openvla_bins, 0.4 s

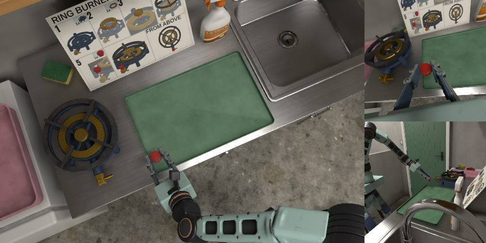R -81 112 966, -40 -53 75, 86 -49 11, 34. Base. Camera 1983, 0 -22 -98

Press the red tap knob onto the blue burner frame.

59 153 119 128 121 98 39 128 128 128
